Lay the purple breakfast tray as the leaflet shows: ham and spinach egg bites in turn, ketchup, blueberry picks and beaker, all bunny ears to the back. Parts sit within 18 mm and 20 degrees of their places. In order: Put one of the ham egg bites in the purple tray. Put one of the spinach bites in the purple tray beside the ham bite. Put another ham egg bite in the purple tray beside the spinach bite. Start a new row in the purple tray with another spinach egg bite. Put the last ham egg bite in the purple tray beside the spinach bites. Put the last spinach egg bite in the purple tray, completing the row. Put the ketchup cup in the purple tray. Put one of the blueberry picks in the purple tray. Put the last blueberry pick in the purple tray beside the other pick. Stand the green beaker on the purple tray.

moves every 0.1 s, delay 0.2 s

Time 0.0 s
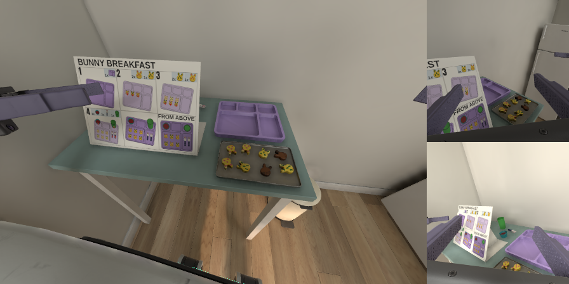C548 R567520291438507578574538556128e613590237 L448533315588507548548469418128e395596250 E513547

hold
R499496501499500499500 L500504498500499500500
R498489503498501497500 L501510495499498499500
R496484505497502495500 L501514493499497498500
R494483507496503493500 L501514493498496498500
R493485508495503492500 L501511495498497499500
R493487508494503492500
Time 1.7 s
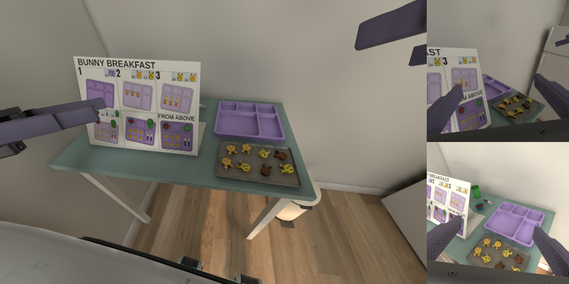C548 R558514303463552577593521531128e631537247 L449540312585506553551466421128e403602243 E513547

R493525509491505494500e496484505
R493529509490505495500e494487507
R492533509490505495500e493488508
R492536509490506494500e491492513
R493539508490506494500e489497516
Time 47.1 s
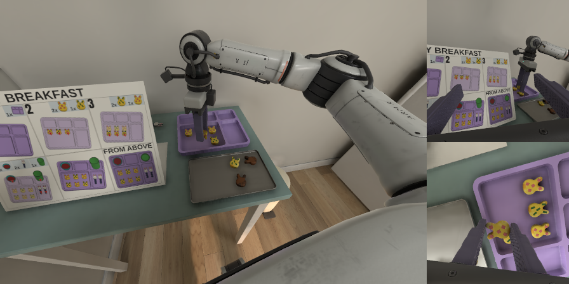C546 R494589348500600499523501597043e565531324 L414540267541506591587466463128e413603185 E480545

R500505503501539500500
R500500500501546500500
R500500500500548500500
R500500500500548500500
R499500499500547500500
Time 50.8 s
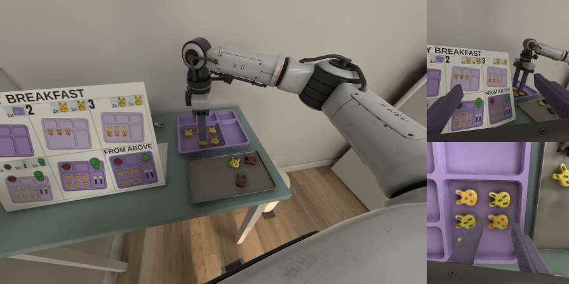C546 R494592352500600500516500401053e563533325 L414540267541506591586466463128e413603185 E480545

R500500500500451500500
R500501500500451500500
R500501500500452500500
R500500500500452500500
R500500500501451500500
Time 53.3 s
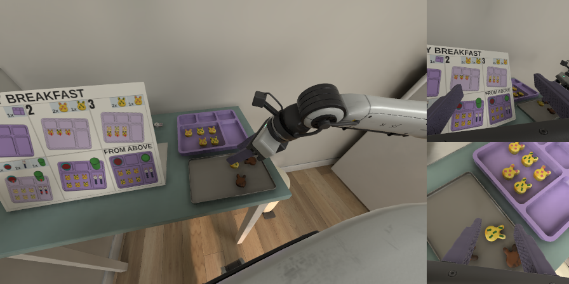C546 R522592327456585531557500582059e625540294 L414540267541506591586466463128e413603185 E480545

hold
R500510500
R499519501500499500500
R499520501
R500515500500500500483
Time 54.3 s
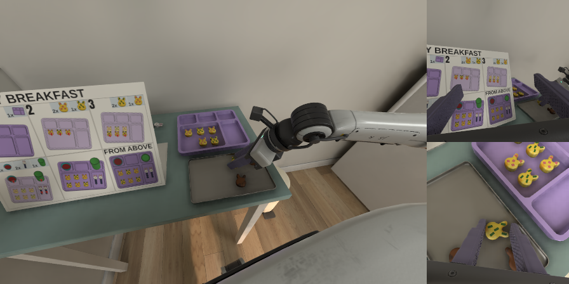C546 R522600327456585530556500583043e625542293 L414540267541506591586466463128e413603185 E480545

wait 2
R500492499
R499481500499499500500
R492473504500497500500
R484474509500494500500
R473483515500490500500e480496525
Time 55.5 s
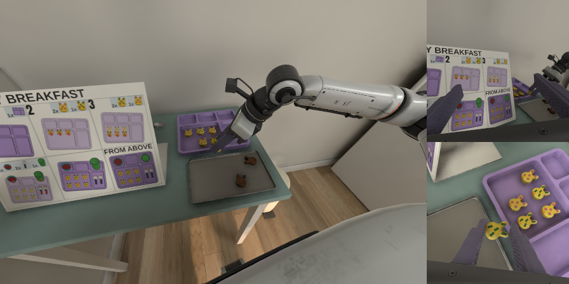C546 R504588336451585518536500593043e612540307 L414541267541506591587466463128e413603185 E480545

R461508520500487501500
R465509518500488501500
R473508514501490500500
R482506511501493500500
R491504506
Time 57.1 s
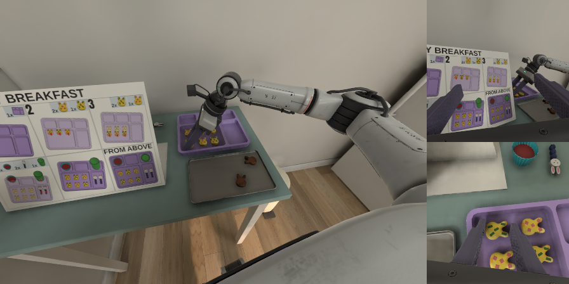C546 R479600349447585503506500600043e585547321 L414540267541506591586466463128e413603185 E480545

hold
hold
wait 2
R500493500
R499486501
R495482504500499501500
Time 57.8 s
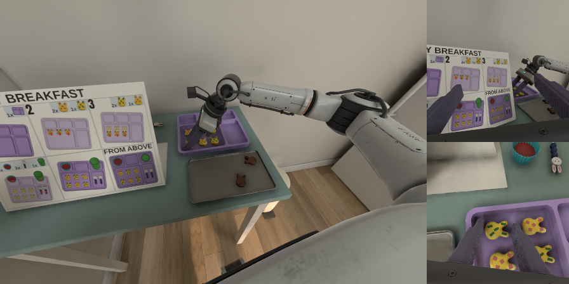C546 R479600349447585503506500600050e585548321 L414540267541506591586466463128e413603185 E480545

R489482508500499502526
R479483516500498502500
R469485523501497503500
R462489527500496505500
R458493528500497505500
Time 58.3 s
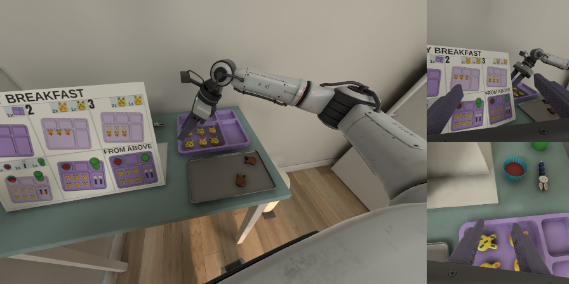C546 R472591355445583502504500600055e579545323 L414540267541506591587466463128e413603185 E480545

R454496521501497504500
R451498512501498503500
R452500502501499502500
R457502495
R467503493501501501500
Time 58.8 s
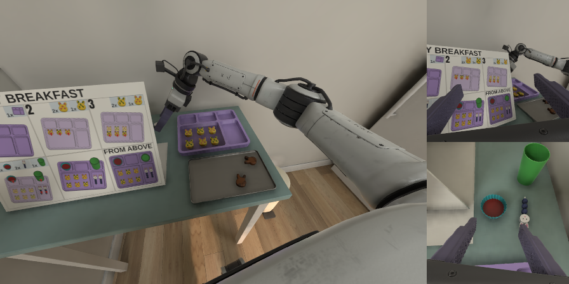C546 R448588365439579498497501600076e552544324 L414540267541506591587466463128e413603185 E480545

R477502494
R488501497
hold
hold
hold
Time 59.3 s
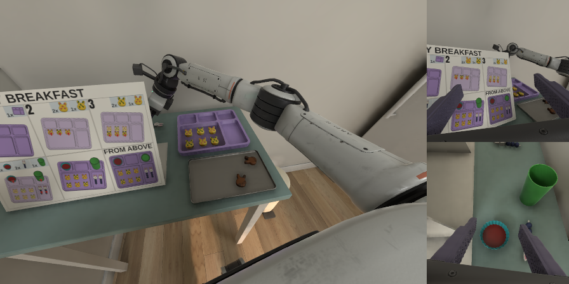C546 R434589362438579498498500600076e537543320 L414540267541506591587466463128e413603185 E480545

hold
R501508498500500500493
R501515497
R500517498
R500513499500500500474
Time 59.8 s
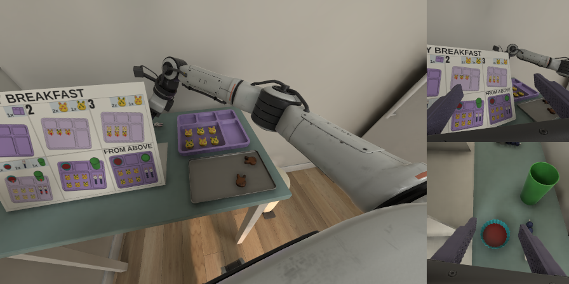C546 R435591361438579499498500600076e538544320 L414540267541506591586466463128e413603185 E480545

R500510499
R500508500
hold
hold
hold
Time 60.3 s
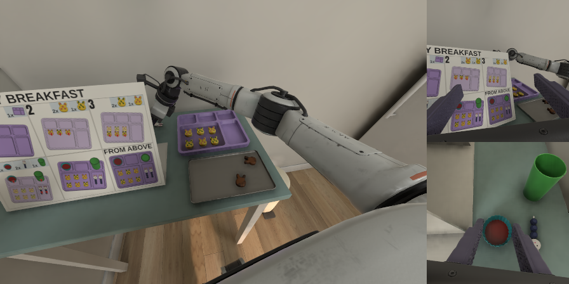C546 R434595361438578499498500600051e539547321 L414540267541506591587466463128e413603185 E480545

hold
R500495500
R501484501
R508472506500503500500
R519470513500507500500
R531479522500512500500
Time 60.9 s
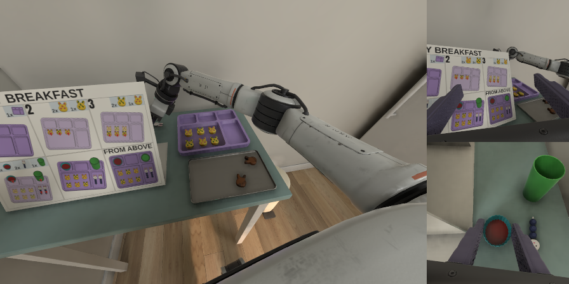C546 R435593361438579499498500600049e539545320 L414540267541506591586466463128e413603185 E480545

R540492527500515500500
R545500530500517500500
R546503532500517500500
R544506530500516500500e534499501
R540509527499515500500e529500499
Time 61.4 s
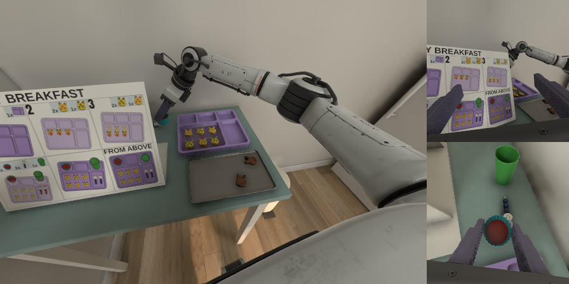C546 R453584373440579514522500598049e556541324 L414540267541506591586466463128e413603185 E480545

R531508522500512500500e520501499
R522508515500508500500e514501499
R511504507500504500500
R503501502
hold
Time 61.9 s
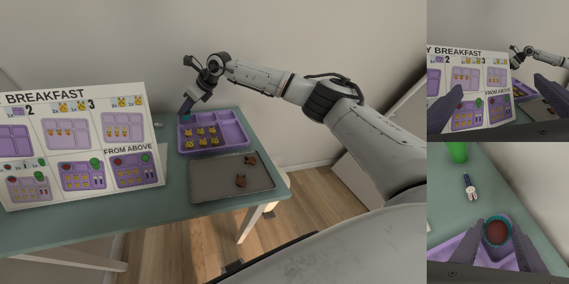C546 R472588387445579528545500589049e570541324 L414540267541506591586466463128e413603185 E480545

hold
R500510500
R500519500
R500518500
R500510500500500500517
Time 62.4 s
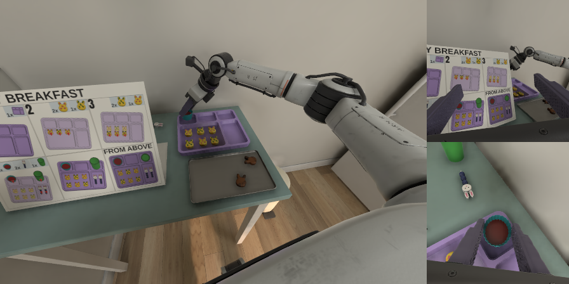C546 R473590387445579528546500589049e570542324 L414540267541506591587466463128e413603185 E480545

R500506500
R500505500
hold
hold
hold
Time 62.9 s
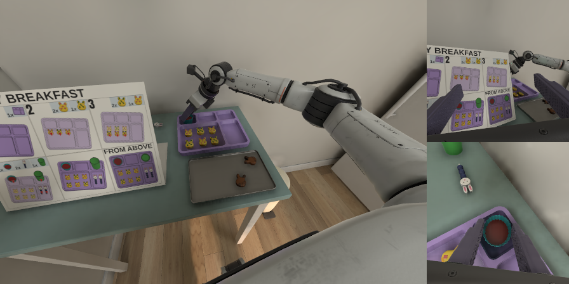C546 R473595387445579528546500589054e570544324 L414540267541506591586466463128e413603185 E480545

hold
hold
hold
R500489500
R499478500
R496468500502499503500
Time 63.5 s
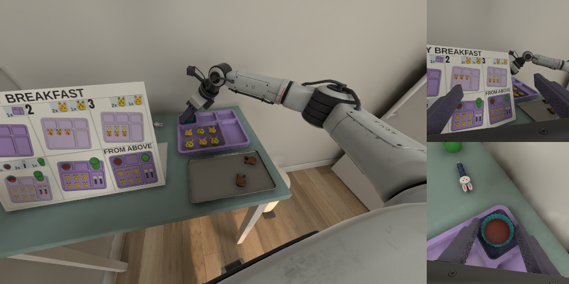C546 R473596387445579528546500589066e570545324 L414540267541506591586466463128e413603185 E480545

R491465500503497506500
R486466501504495509500
R482469500505493511500
R480472500505492513500
R479473500505492514500
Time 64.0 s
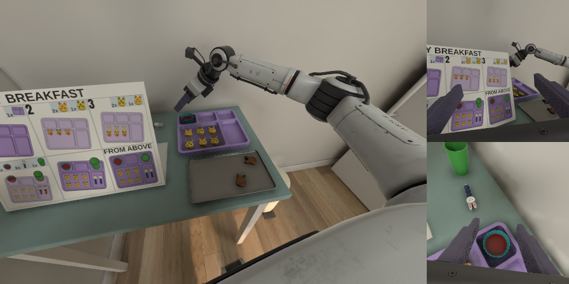C546 R469579387438573529542500591066e571540324 L414540267541506591586466463128e413603185 E480545

R479476500505492513500
R480479500504493512500
R485485501503495510500
R490491500502497507500
R495495500501498504500
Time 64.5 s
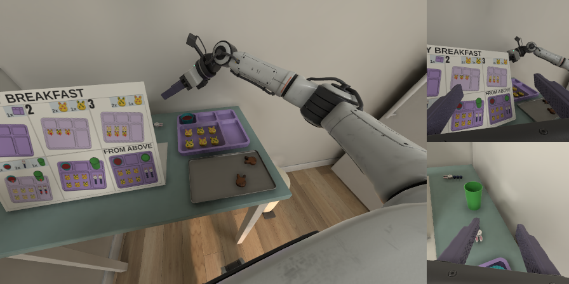C546 R458565387419553524528500596066e569545324 L414540267541506591586466463128e413603185 E480545

hold
hold
hold
hold
R510497498500501499474 L495494488501499498500
R521494496499502497500 L490488476503497496500
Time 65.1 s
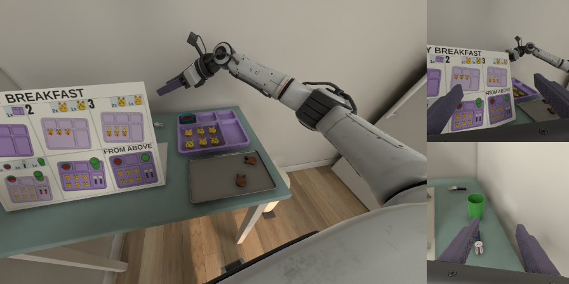C546 R455563387414547522525500597066e567547324 L414540267541506591586466463128e413603185 E480545

R533490494499503496500 L489484467504496494500
R542489492499504494500 L490483462505496494500
R547488490498504494500 L492484459506496495500
R549489490497504494500 L495486457506496495500
R550490490497504493500 L499488456506496496500
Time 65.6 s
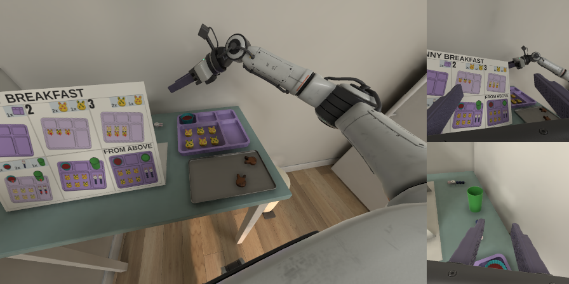C546 R468559385419552525529500596040e580543322 L409534253536498593586461466128e415604182 E480545

R550490490497504493500 L503489456506496497500
R550491490497505493500 L507492456506497498500
R550492490497505493500 L511494457506497499500
R549493490497504494500 L515496458506497500500
R549494490497504494500 L517499459505497501500
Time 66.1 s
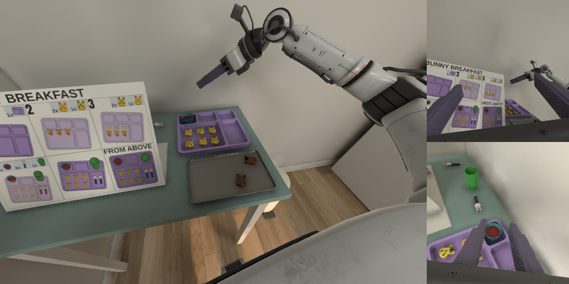C546 R496553379428563530538500592040e599537315 L409528229527485595586459469128e421605179 E480545

R550495490496504493500e523490482 L518501465504497501500
R550495490496504493500 L516502473504497501500
R550496491497505494500 L510501485
R549497491496505494500
R549499490496504493500
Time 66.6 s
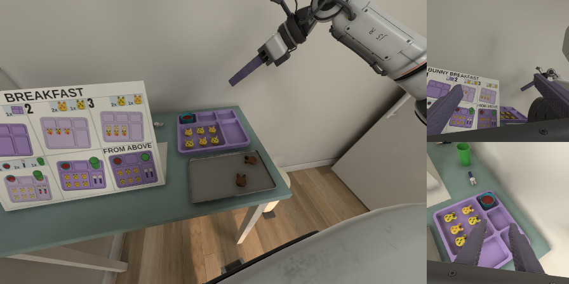C546 R524549374439573532546500589040e614533305 L418526209520476595588463472128e429607176 E480545

R550499490496504493500
R550499490496505494500
R549500490496505494500
R546502491496504494500
R542502492496504495500
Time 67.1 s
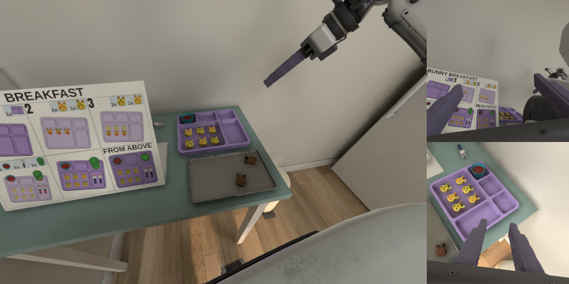C546 R552548369451581532554500584040e623532295 L419527208521476595588463471128e429607176 E480545

R533502494497503496500
R523502496498502497500
R511502498
hold
hold
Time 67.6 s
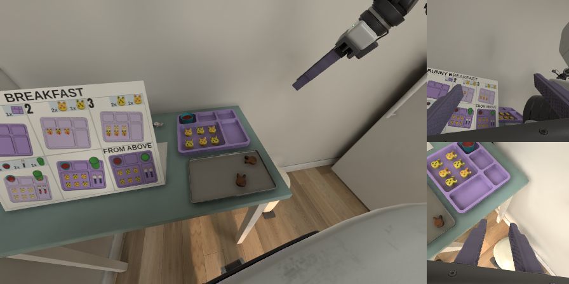C546 R572549365459586530559500580040e628533289 L419527208521476595588463471128e429607176 E480545

hold
Re501497498
hold
Re502493496 Le501500501
hold
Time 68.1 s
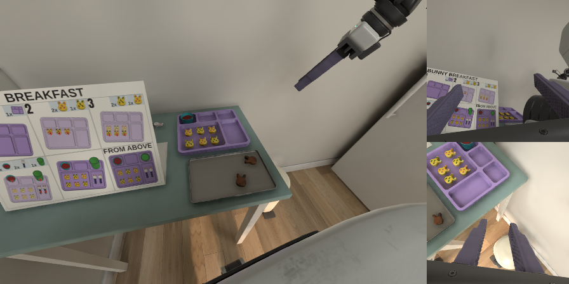C546 R573550364460587530560500580040e628533288 L419527208521476595588463471128e430607176 E480545

Re501494496
R501500500
Re501494496
hold
Re501493496
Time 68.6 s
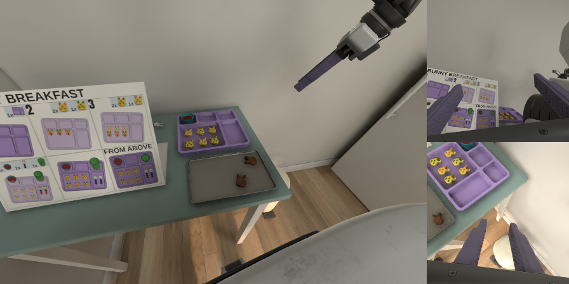C546 R573550364460587530560500580040e629530287 L419527208521476595588463471128e430607176 E480545

hold
Re501493496
R500501500
Re501493496
hold
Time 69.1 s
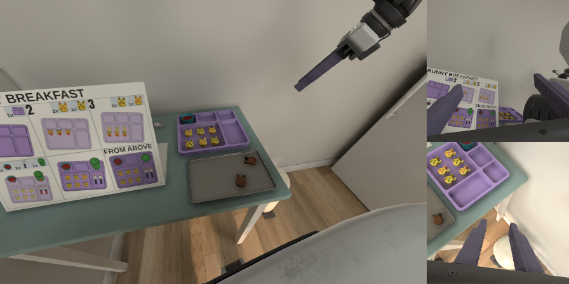C546 R573550364460587530560500580040e629527285 L419527208521476595588463471128e430607176 E480545

Re501492495
Re500490496
hold
hold
hold
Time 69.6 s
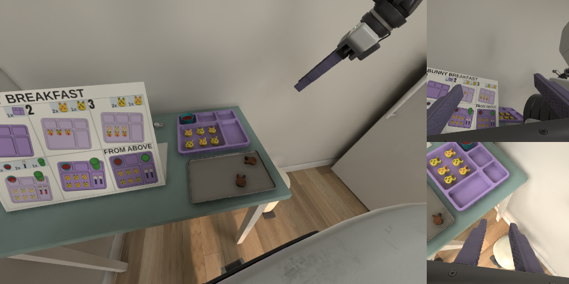C546 R573550364459586530559500580040e630522283 L419527208521476595588463471128e430607176 E480545

R500498500e500495499 L500498500
R500492500e500489498 L500492500e500492501
R500483500e500483499 L500484500e499484501
R500478500e500479500 L500478500e499479499
R500474500e499476500 L500474500e497476496
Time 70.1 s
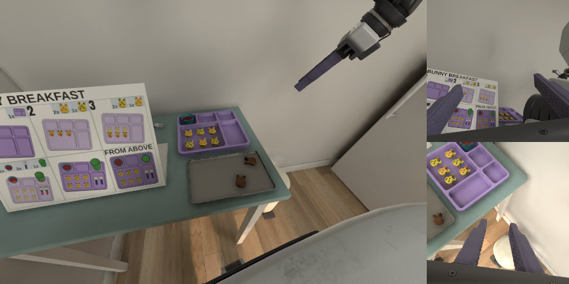C546 R573550364460587530559500580040e630521282 L419527208521476595588463471128e430607176 E480545

R500476500e499478500 L500476500e498478497
R500479500e500480500 L500479500e500480499
R501481500e500481500 L500481500e501481501
R500482500e501481499 L500482500e501481502
R500481500e500481499 L500481500e501481501
